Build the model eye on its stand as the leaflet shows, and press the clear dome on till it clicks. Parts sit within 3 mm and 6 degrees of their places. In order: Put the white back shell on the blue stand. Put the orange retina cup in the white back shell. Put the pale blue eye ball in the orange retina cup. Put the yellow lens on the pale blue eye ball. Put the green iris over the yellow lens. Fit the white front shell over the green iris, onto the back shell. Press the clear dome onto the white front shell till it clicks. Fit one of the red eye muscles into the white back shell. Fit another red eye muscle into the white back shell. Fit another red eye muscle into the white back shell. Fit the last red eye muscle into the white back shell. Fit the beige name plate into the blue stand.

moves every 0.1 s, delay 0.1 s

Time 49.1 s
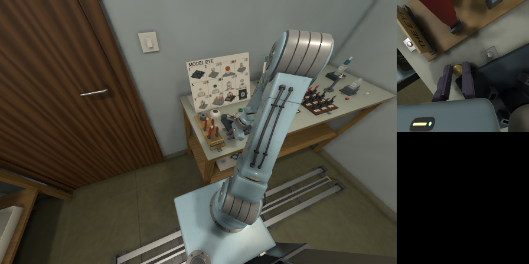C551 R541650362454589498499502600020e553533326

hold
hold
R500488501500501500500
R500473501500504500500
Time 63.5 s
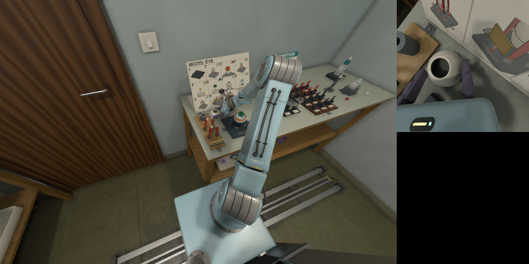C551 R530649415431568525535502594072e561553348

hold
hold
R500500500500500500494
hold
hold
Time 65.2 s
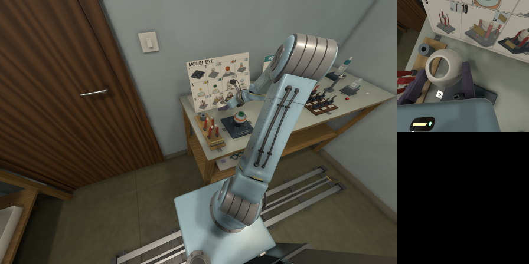C551 R543625405446568549568501574070e556531322

R523483479500517500500
R526488477500517500500
R528493475500517500500
R531499472500517500500
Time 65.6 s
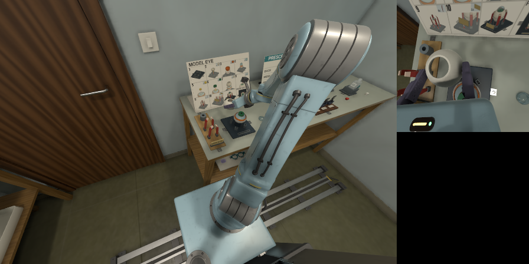C551 R552618397458568560583501556070e553526312

R532503471500516500500
R527506475500511500500
R519507482500506500500
R511506491500503500500
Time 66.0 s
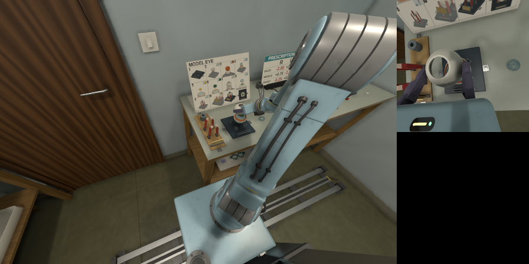C551 R566620384473568568594501535070e553523303

R504502496
R501501499499501500500
hold
hold
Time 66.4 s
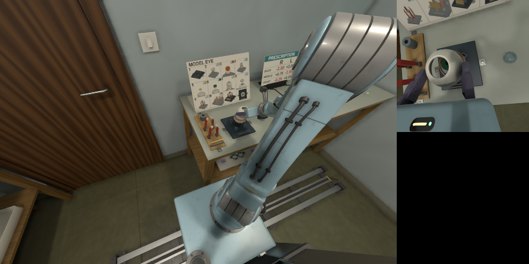C551 R568621382475568568594502533070e553523303

hold
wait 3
R498507505
R497514510
R498518508e513508515
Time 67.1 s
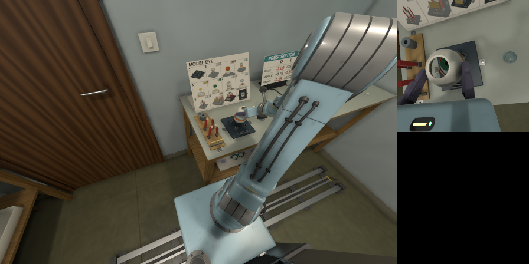C551 R568623384475568568594502533070e555524306

R499517503
R500514500
R499510500
hold
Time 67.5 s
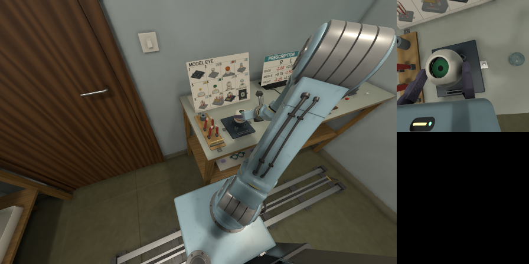C551 R567629385475569568594502533070e558526310

hold
hold
R500500500501500500510
hold
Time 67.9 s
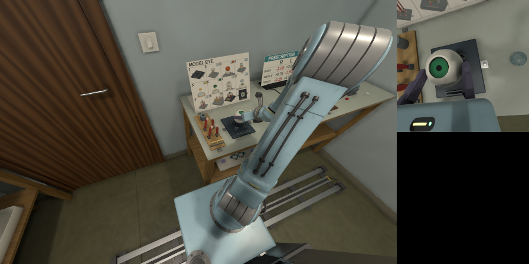C551 R567630385475569568594502533070e559527311

hold
hold
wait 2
R501491500
R502482499
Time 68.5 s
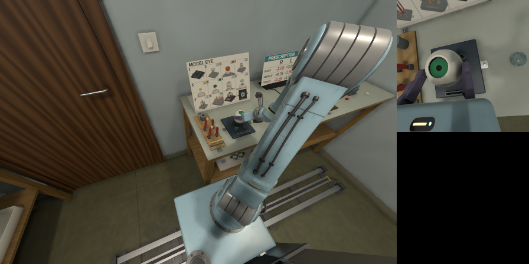C551 R567630385475568569594502533072e558526310

R508481492500502500500
R516487485500505500500
R527493482501508500500
R537498484501511500480
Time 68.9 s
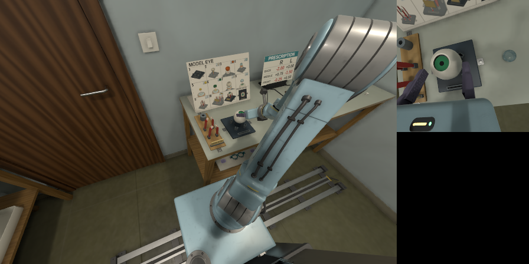C551 R571623382477568570596502530072e556524304

R543502495501514500500
R547505507501517500500
R544513517502517500500
R538521522502517500500
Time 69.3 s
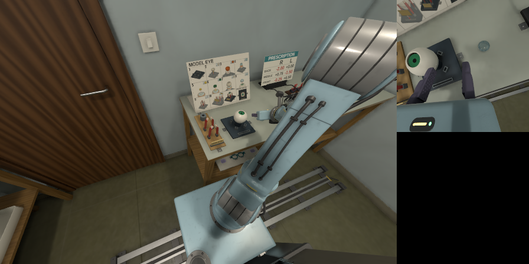C551 R589624379492567574600501510052e560525304

R530528525501515500500
R525530526501513500500
R518526522501509500500
R511518515501505499500
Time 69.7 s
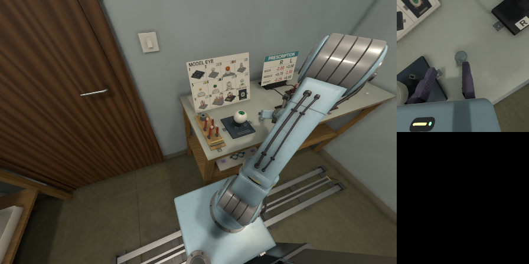C551 R603635390509565575599502487052e568533318

R506510508
R502505504500501500500
R501502501
hold
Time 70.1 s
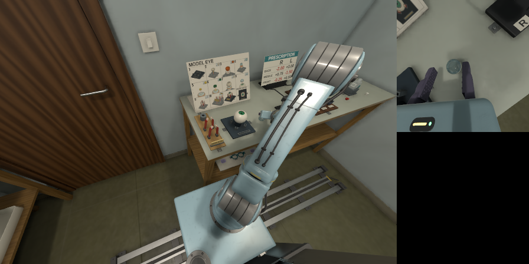C551 R607640394513565575598501482052e571538324

hold
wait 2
R497511506
R495522511
R496523510e506515517
